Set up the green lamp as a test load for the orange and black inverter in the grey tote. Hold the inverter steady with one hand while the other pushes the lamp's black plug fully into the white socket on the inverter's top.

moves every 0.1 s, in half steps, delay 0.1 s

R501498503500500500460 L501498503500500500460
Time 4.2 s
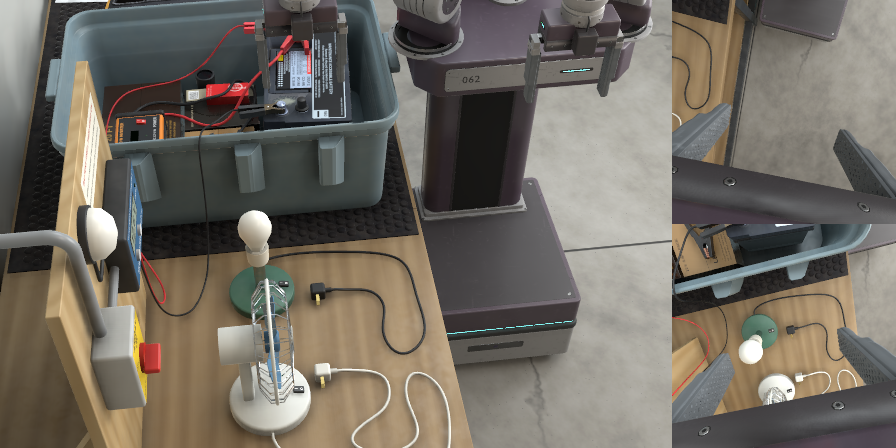C546 R476747564500600500599500512110e514686615 L582750557500600500599500512110e609691614

R503506497500506500460 L495502502498500504460
R506520492500514500460 L485510500498498510460
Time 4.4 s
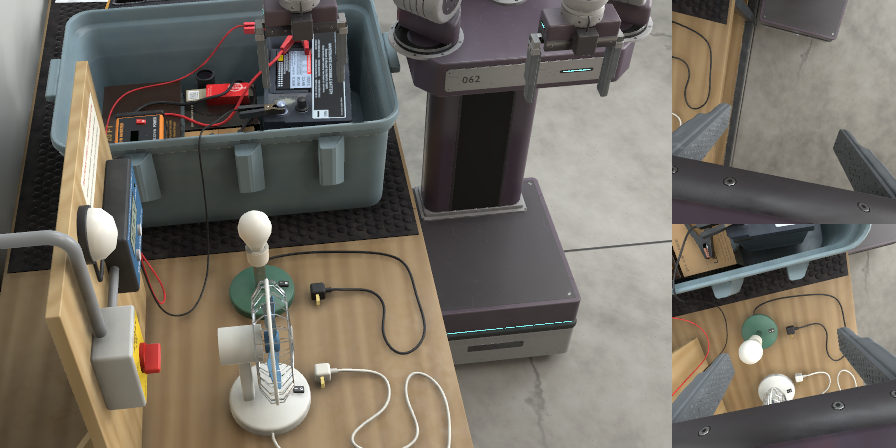C546 R476747564500600500599500511110e514686614 L582750557500600500599500512110e609691614

R507536485500520500460 L472516498495498515460
R509548480500526500466 L462522496493498521468
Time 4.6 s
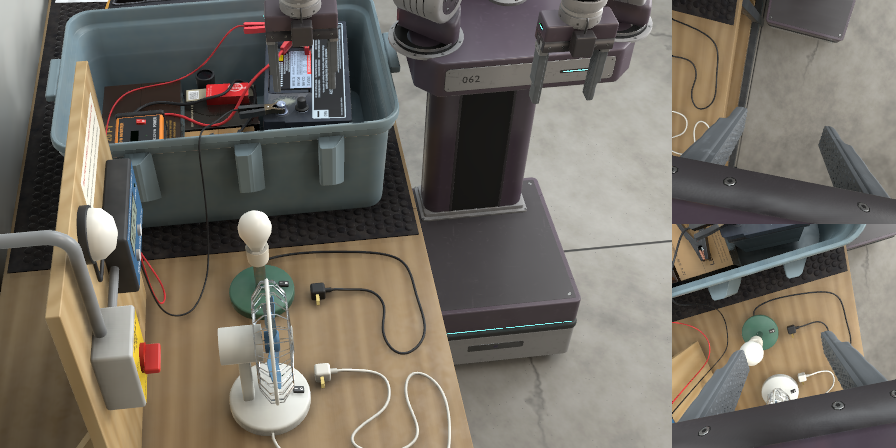C546 R476750563500600500600500505068e514686614 L580752557496600499599504512069e609690614

R511556476500532500500 L451526496493498525500
R512560474499536502500 L447530496492498527500
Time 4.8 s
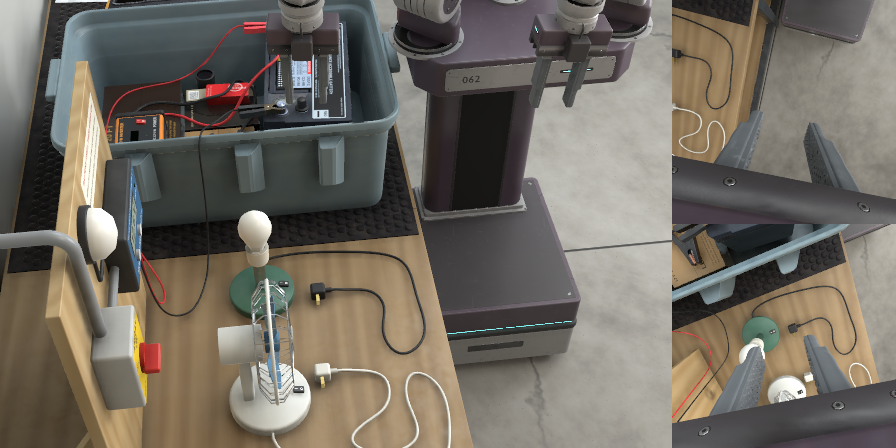C546 R477756560500600501600500495044e514687612 L575754556488599496598512513046e610689616

R511562472497538501500 L443532494491498529500
R510564474498538499500 L443532494490498531500
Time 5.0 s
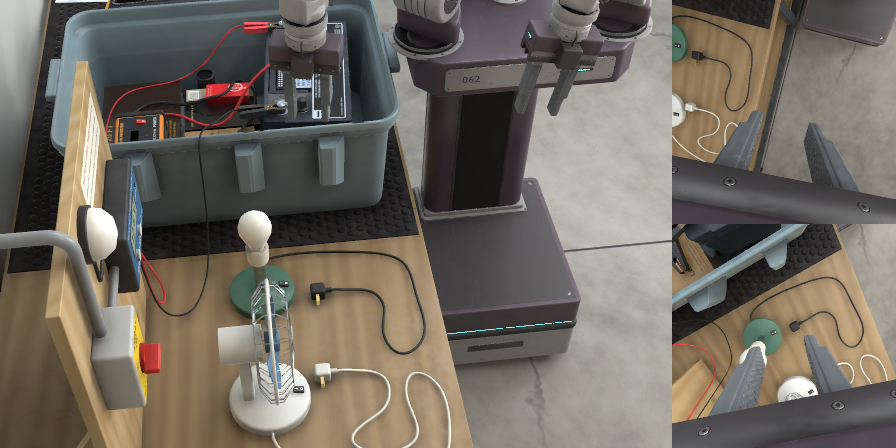C546 R478762557500600501598500482044e514688610 L569758555479598494597522513046e611689617

R511564472498538499500 L442530493490498533500
R512564473499538502500 L442530493490498533500
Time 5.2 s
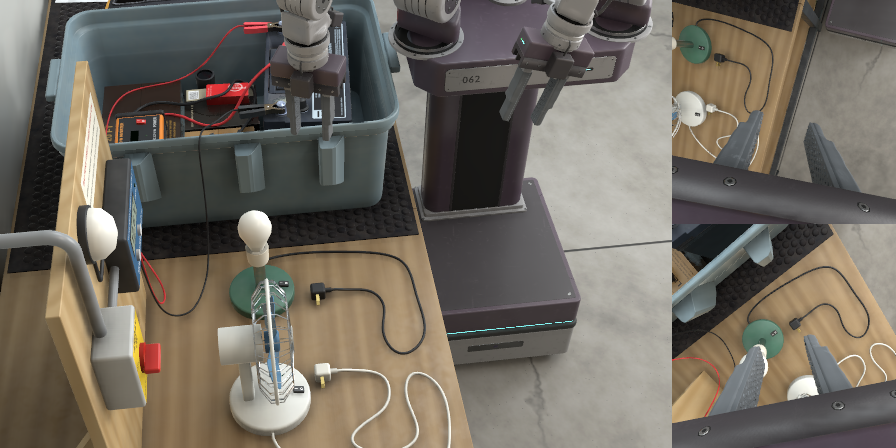C546 R479769554500600501595500468044e513689608 L563761555468594491594533513046e611688618

R510564474499538502500 L443530494490498531500
R510566474498536499500 L443528496490498531500
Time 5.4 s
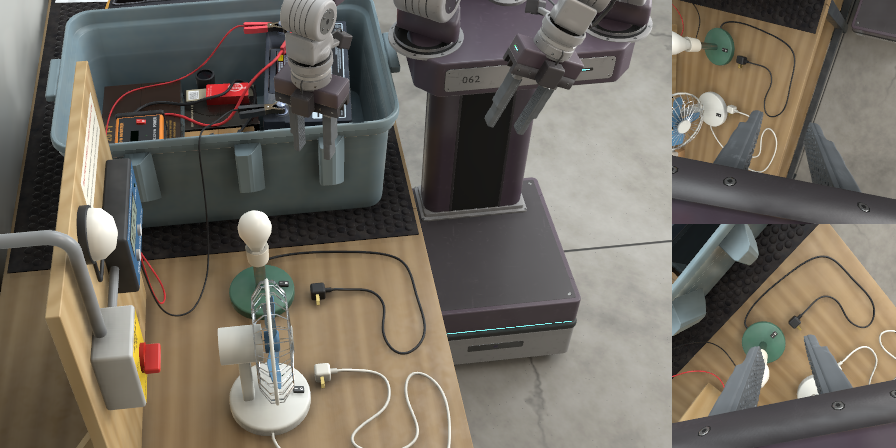C546 R480778551500600501588501452044e512692603 L555765554456589486588546512046e611688618

R507570475498538499500 L443528496490498533500
R505574478497538501500 L443528496491496533500
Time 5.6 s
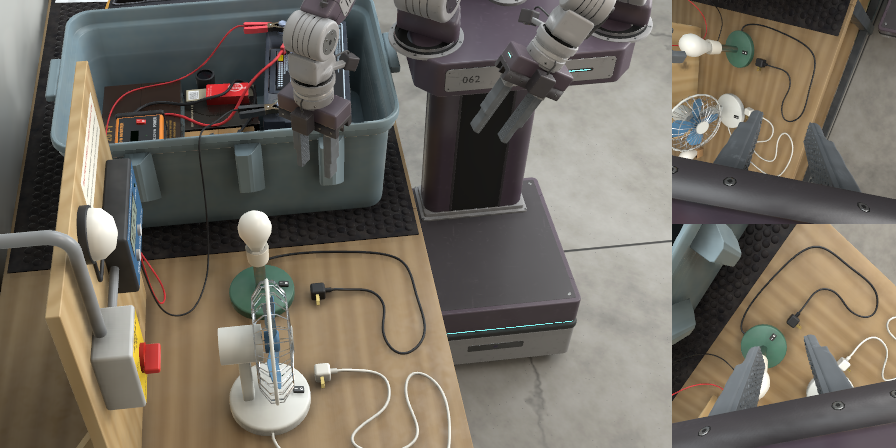C546 R481784548500600501583500444044e511693601 L551768553449584484584553511046e611688618

R501580483499538502500 L443528494492496532500
R498584486499538502500 L443528494490498531500
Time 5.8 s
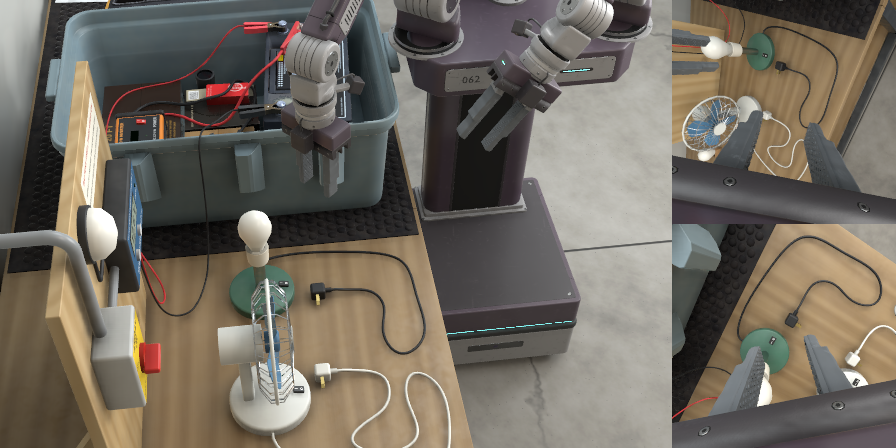C546 R481792546500600500574500433044e510696597 L545771552440578481577563511046e610689617

R495588487498538499500 L443528494490498531500
R494590489498536499500 L445528495490498531500
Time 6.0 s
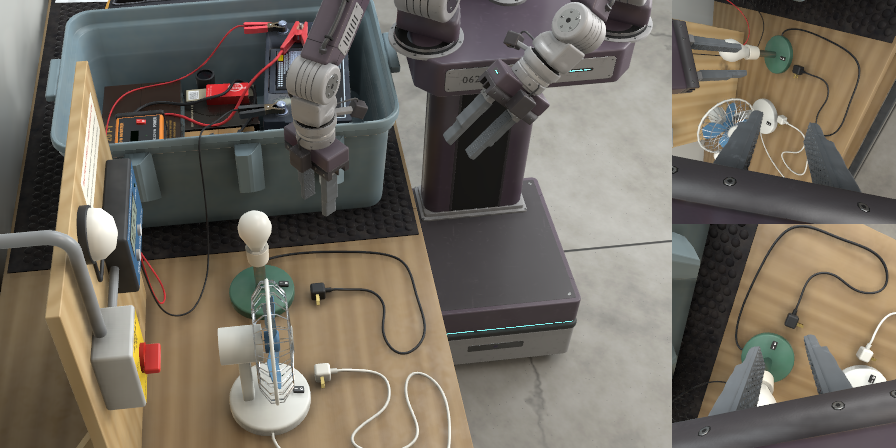C546 R481801544500600501564501423044e508700593 L538774552432570478570571510046e609690615

R493590490497536501500 L445528495490498533500
R493590490497538501500 L445528495490496533500
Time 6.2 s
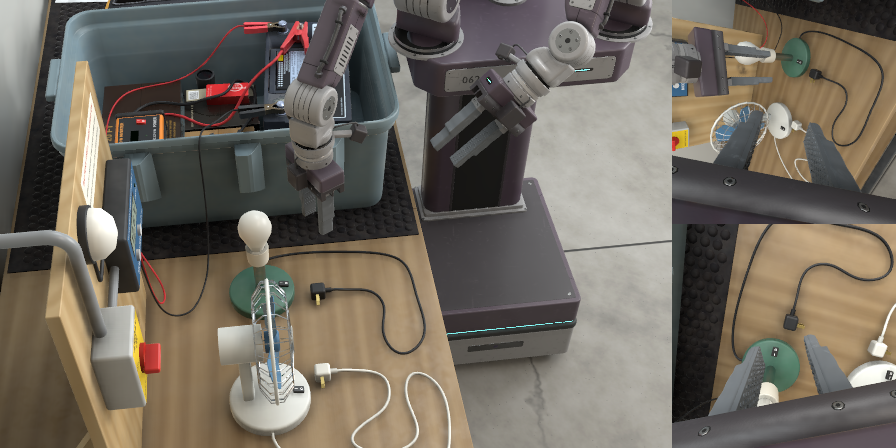C546 R480811543501600501553500415044e505705590 L533777551425562476562578508046e606693612

R493590490499538502500 L445526495490496533500
R493588490499536502500 L446524493489498530500
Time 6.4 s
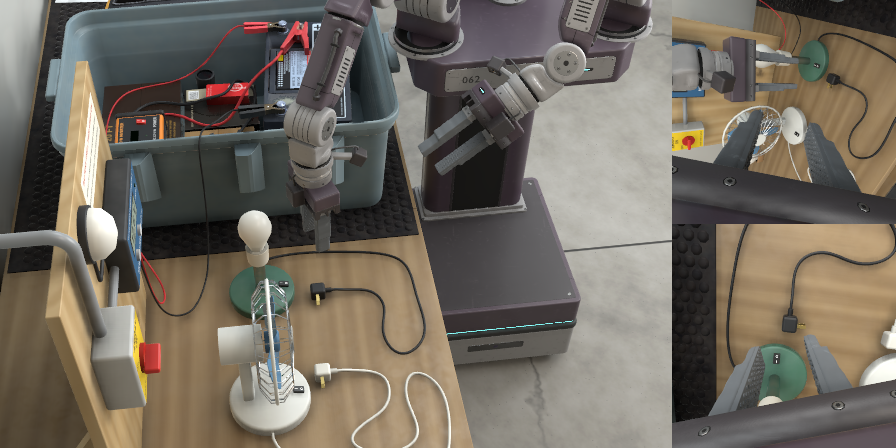C546 R479821542500600500541500409044e503711586 L527780550419553473553585506046e603697608

R493582490497534501500 L446524493489498530500
R495572491498530499500 L448524494490496531500
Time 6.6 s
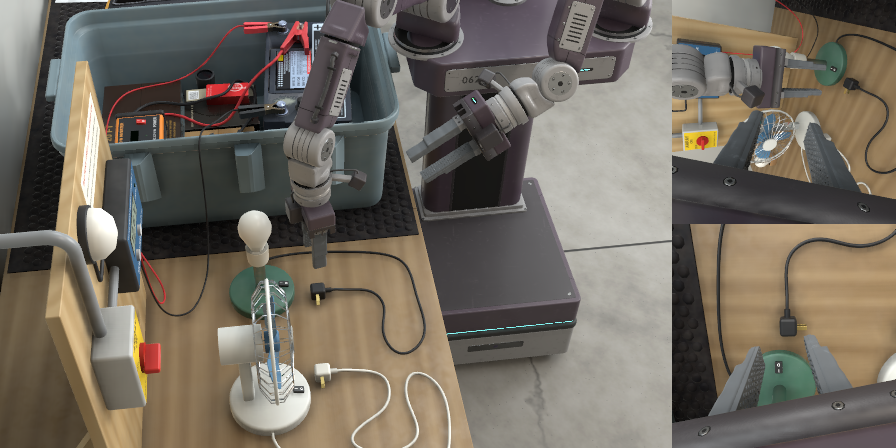C546 R478831541500600501529501404044e502718582 L521783549415543471544590504046e600702604

R496558494500524500500 L451522496490496531500
R497542497499518502500 L457520498490498526500
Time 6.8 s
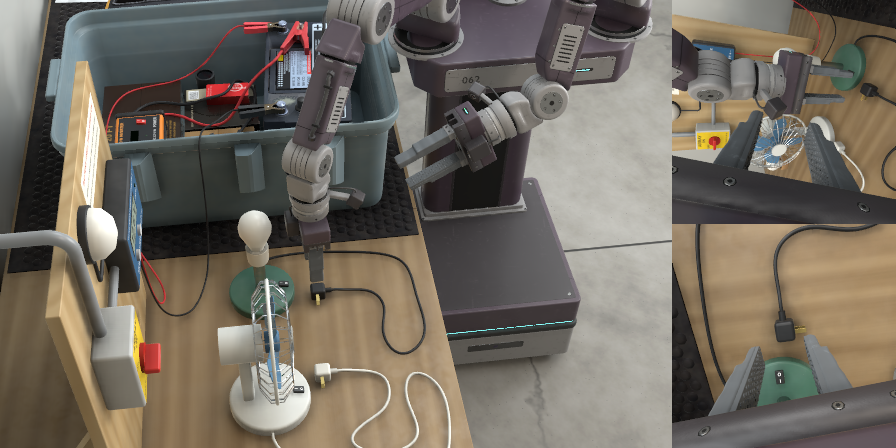C546 R477838540501600501518500402044e500724580 L516786549411533468535594502046e596708600

R499524497497510501500 L466514498493498521500
L476508500494498517500
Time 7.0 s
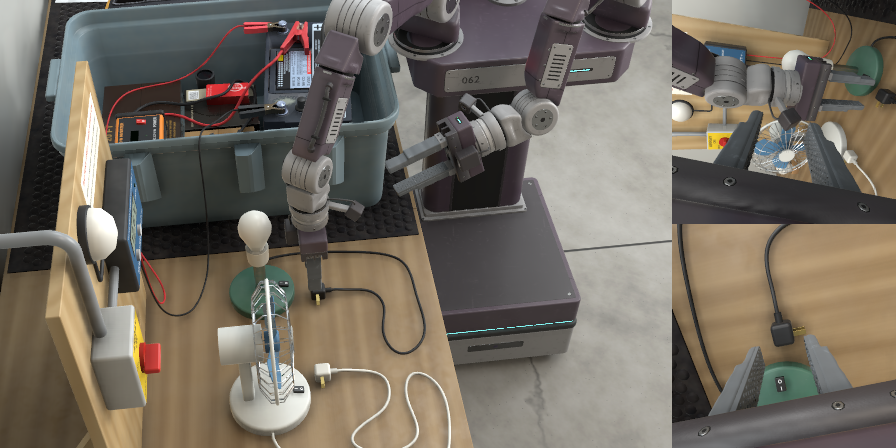C546 R477842539500600500513500401044e499728578 L511789548409525467527596499046e592715597

L487504501
R501496503
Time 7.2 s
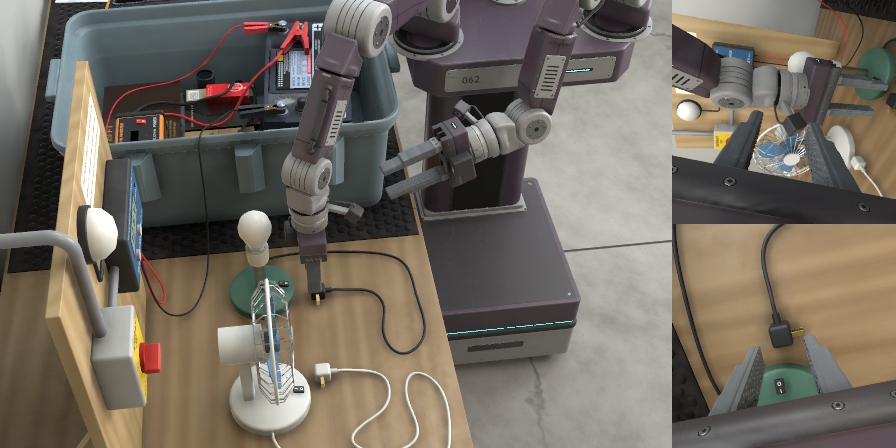C546 R477843539500600500512500401044e499729578 L509790548408519466522598498046e589719596

L499498502499500502500
hold
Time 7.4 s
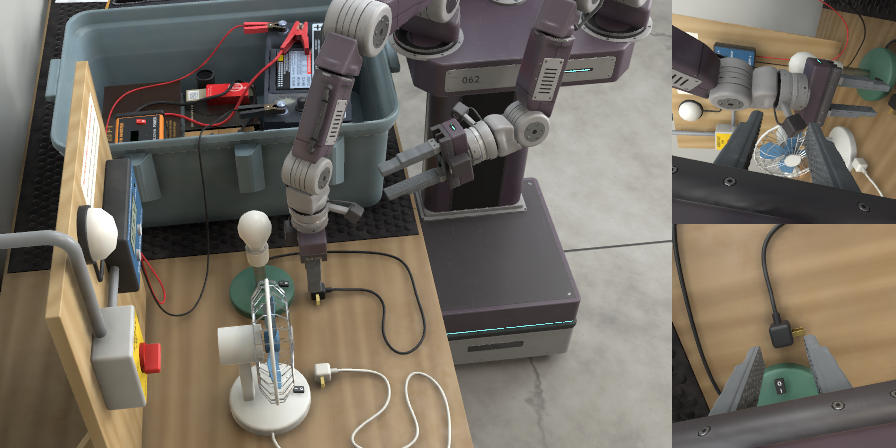C546 R477843539500600500512500401044e499729578 L509790548408519466521598498046e588720595

hold
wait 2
L504496502
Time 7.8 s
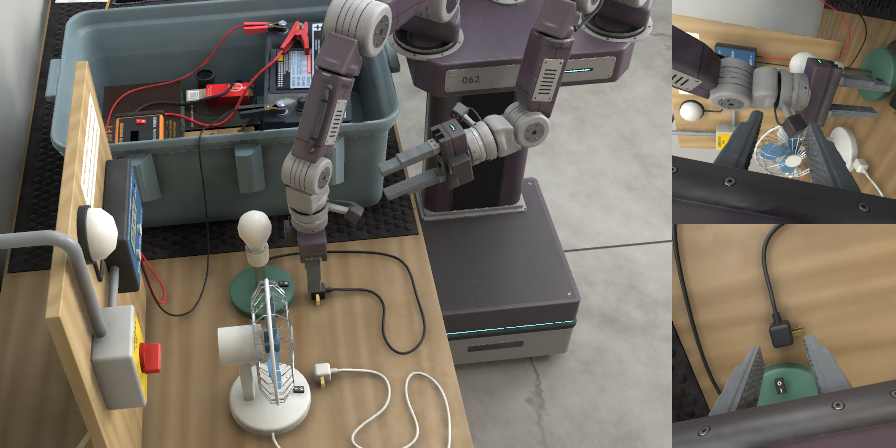C546 R477843539500600500512500401044e499729578 L509790548408518466521598497046e588721595

R503496503 L505496504
hold
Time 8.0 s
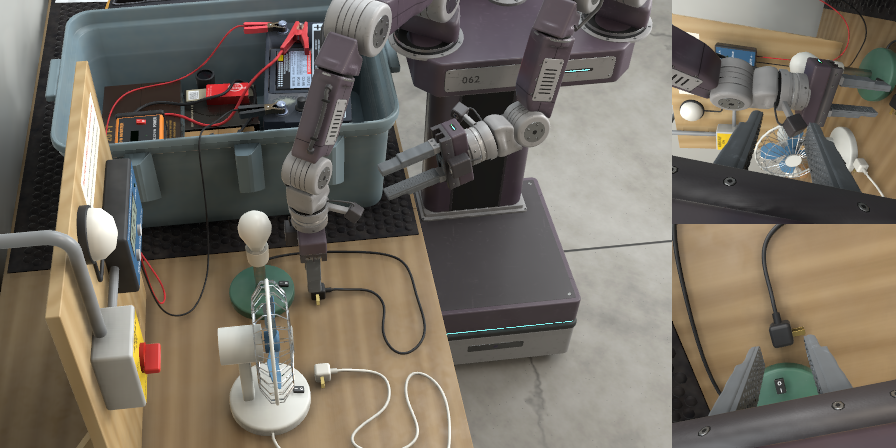C546 R477843539500600500512500401044e499729578 L509790548408518466521598497046e588721595

hold
R502496501
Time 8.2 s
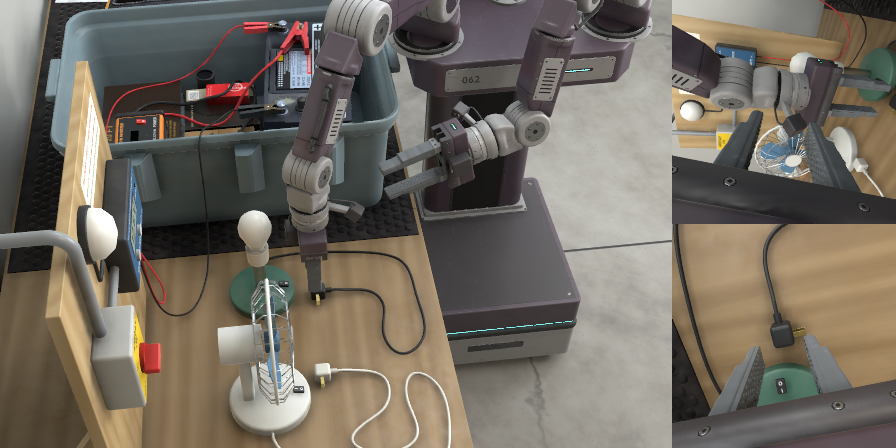C546 R477843539500600500512500401044e499728578 L509789548408518466521598497046e589720595

hold
R500500500500502500496
R491512500
R485524500500500500500
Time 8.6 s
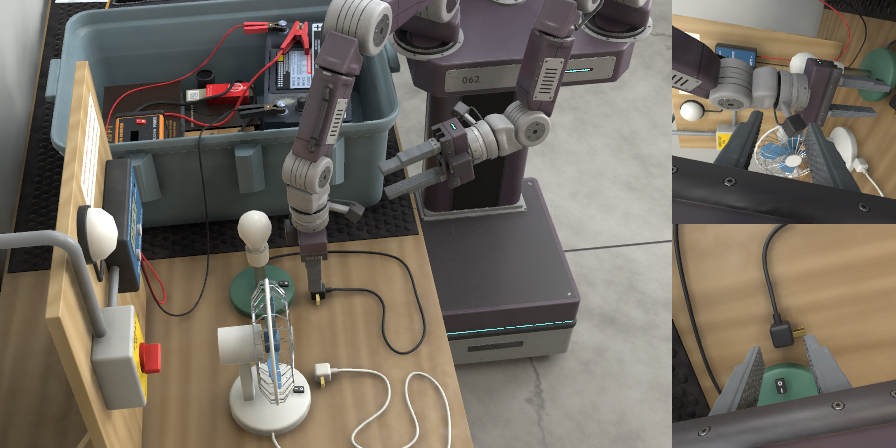C546 R477843539500600500512500401044e499729578 L509789548408518466521598497046e588720595

R485532500500498500500
R487536501
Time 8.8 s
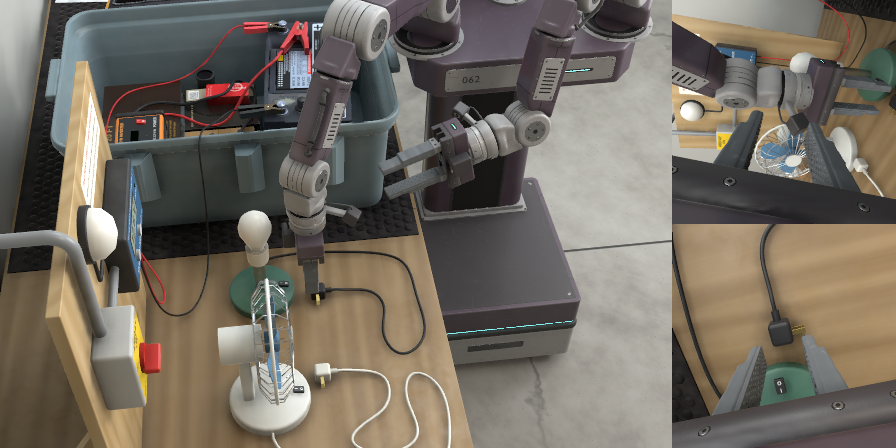C546 R475845539501600500512500401040e498732578 L509789548408518466521598497046e588720595

R491536500
R497532501
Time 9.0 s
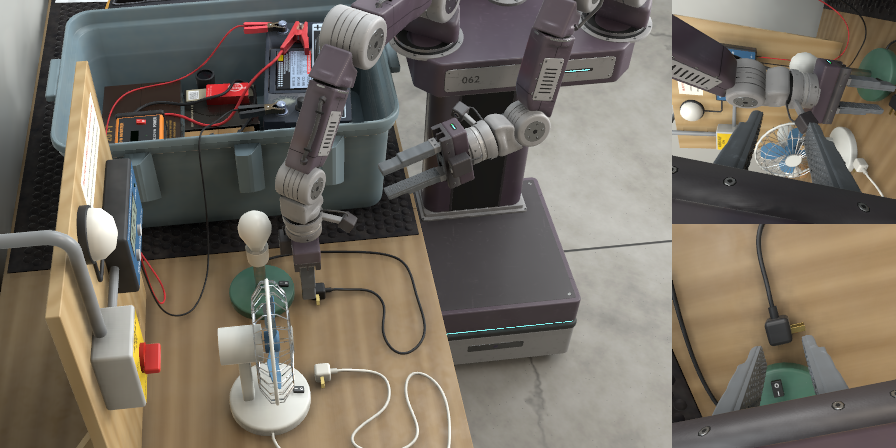C546 R474849539501600500512500401040e497736578 L509790548408519466521598497046e588720595

R502522501
R505514502
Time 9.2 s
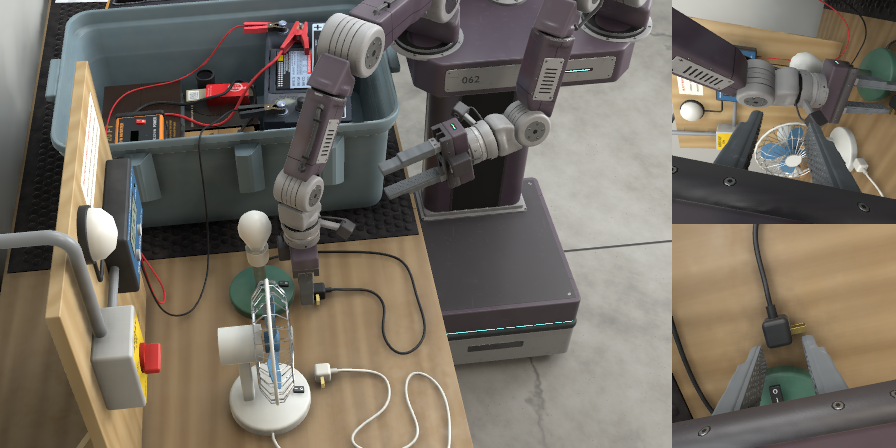C546 R473853539501600500512500401040e496739577 L509789548408519466521598497046e588720595

R506506501
R505502502
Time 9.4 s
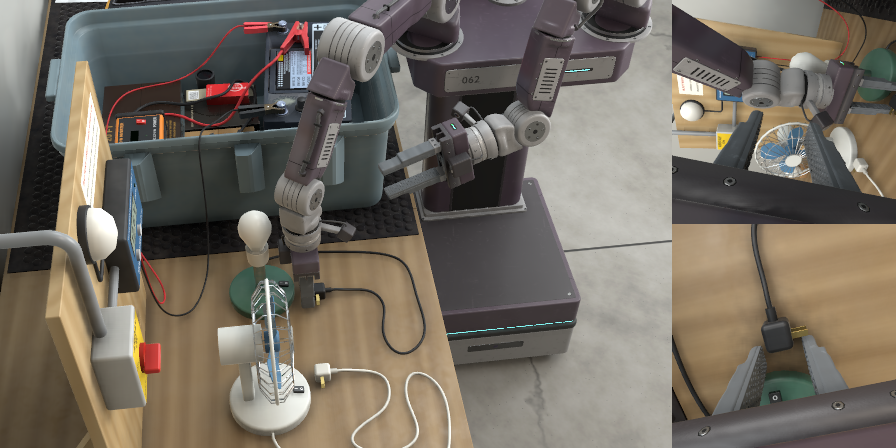C546 R474855539501600500512500401040e496740577 L509789548408518466521598497046e589720595

hold
hold
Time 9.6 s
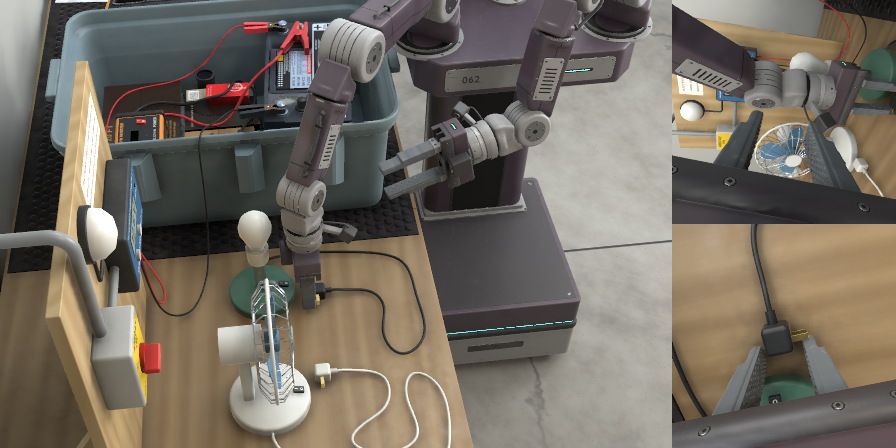C546 R474855539500600500512500401040e496741577 L509789548408518466521598497046e588720595

R502498501500500500460
hold
hold
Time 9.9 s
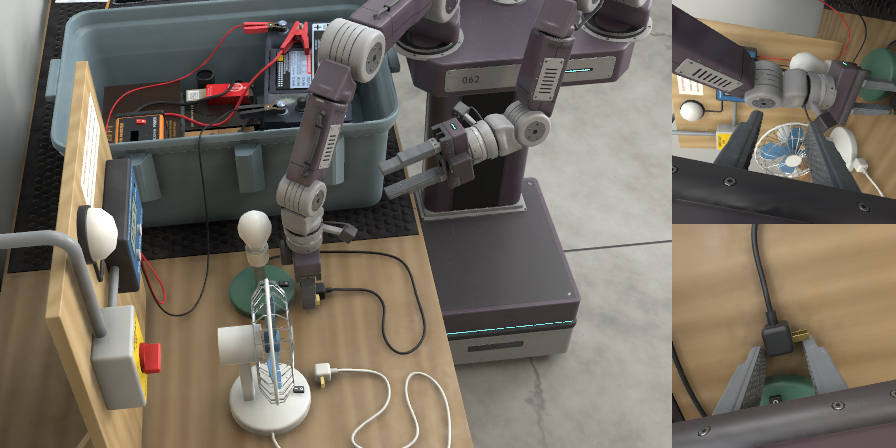C546 R474855539500600500512500401040e496741577 L509789548408518466521598497046e588720595

R501496503
hold
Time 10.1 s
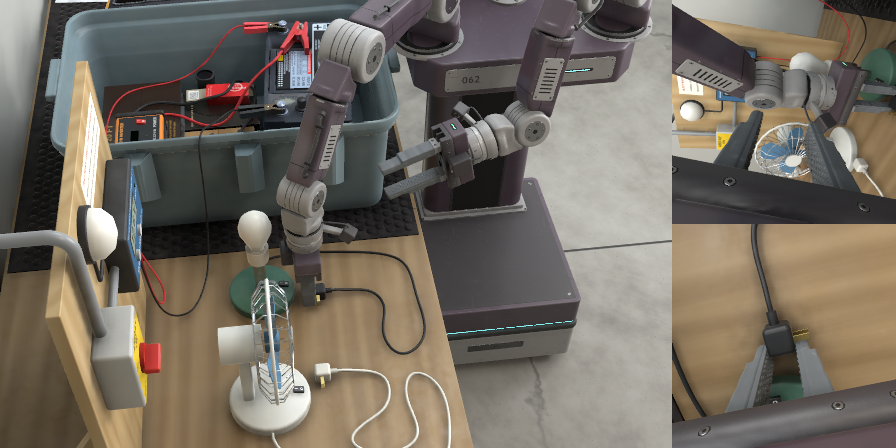C546 R474855539500600500512500401025e496741577 L509790548408518466521598497046e588720595

hold
R502496501
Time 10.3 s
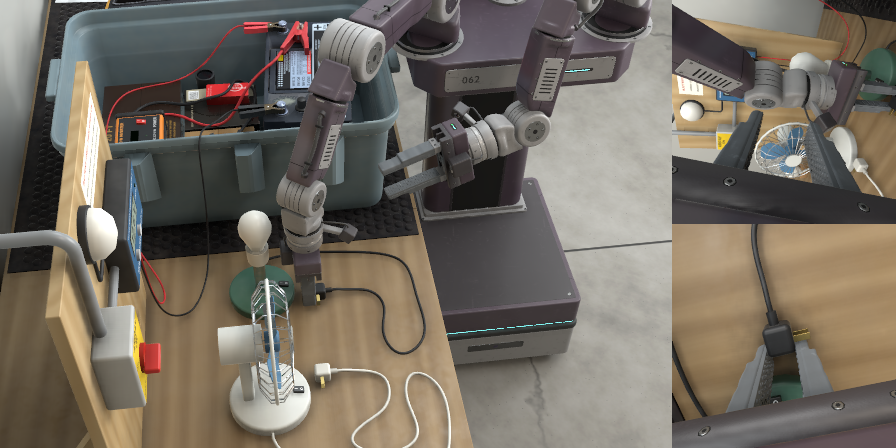C546 R474855539500600500512500401025e496740577 L509790548408518466521598497046e588720595

R504482502
R508464501
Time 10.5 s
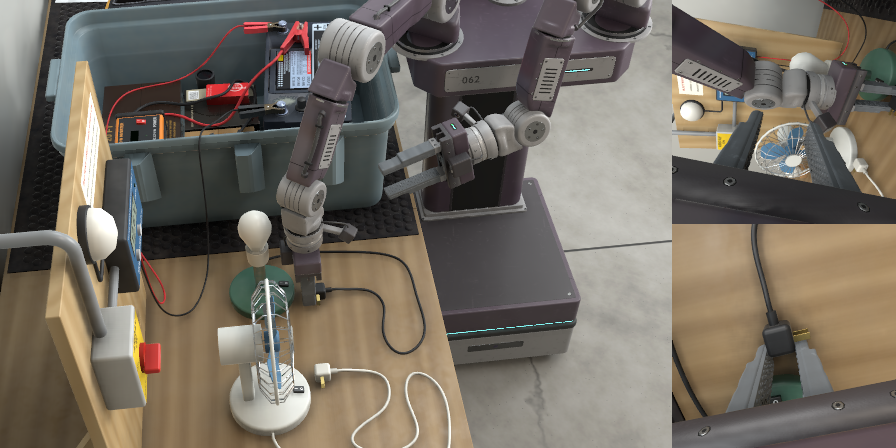C546 R474855539500600500512500401025e496740577 L509790548408518466521598497046e588720595

R513446501
R514436502501502498500
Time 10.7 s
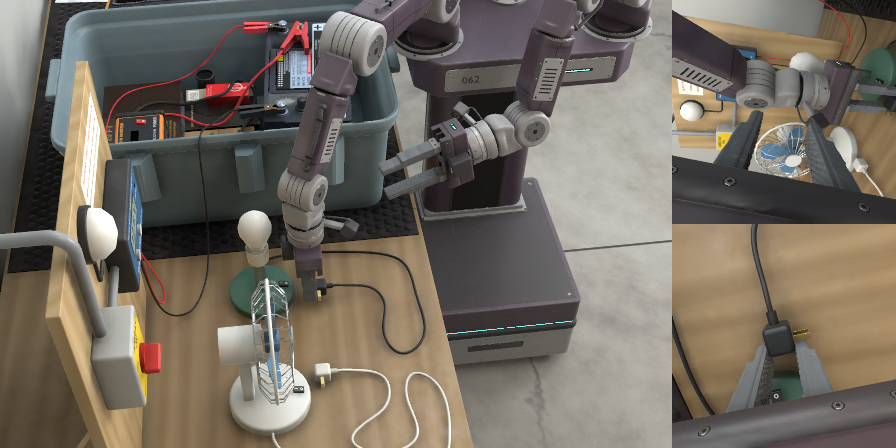C546 R475851539500600500512500401025e497737577 L509790548408518466521598497046e588720595

R518424504 L500498500
R520416505500504496500 L496498500
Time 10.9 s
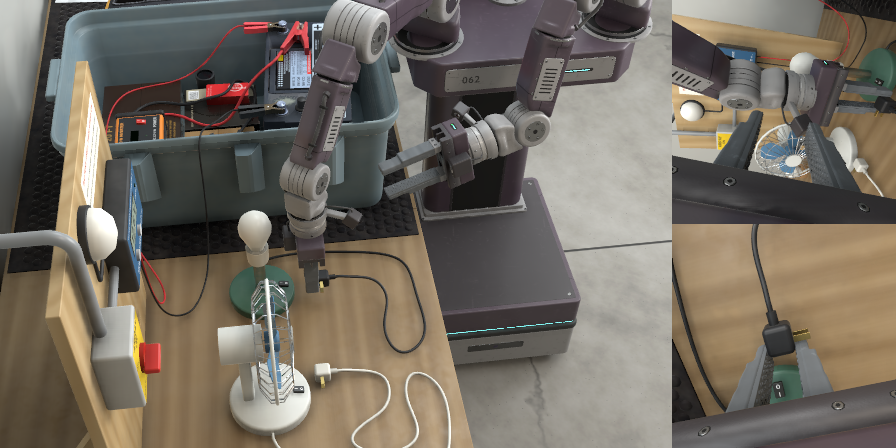C546 R477844539501600500511500401025e498732578 L509789548408518466521598497046e588720595

R522408505501508494500 L491498500
R522406505501510492500 L486500498
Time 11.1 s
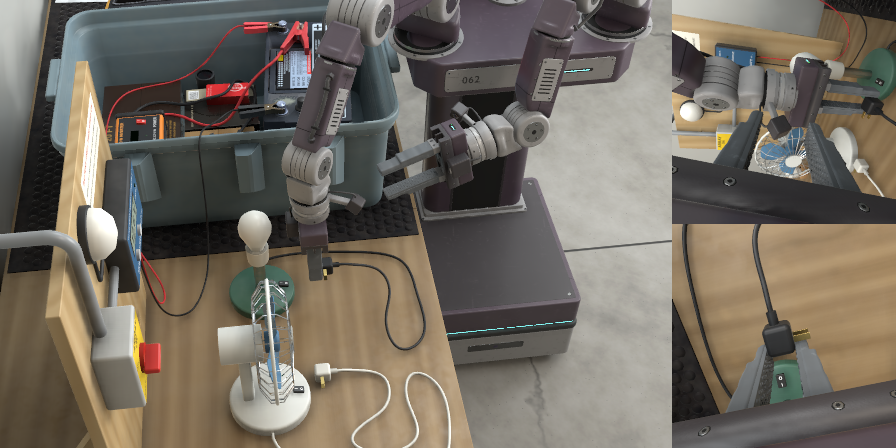C546 R479835539502600499510499400025e500725580 L508790548408518466521598497046e588721595

R523404504500510489500 L480500495
R521402503500512489500 L475502493
